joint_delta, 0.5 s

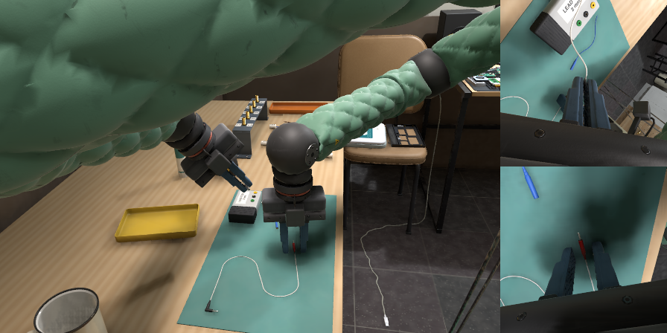R joints 53 -6 -99 99 -127 92 138, 382 342 814, 0 -1 -100, -52 -86 0, 23. L joints 11 81 -40 122 103 -56 15, 494 385 915, -8 -59 -81, -12 -80 59, 4. Torso joints 812. Camera -115 692 1314, 78 -42 -47, -50 -86 -6

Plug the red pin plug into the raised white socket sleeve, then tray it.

R500500500499501500500477 L500500500500500500500496
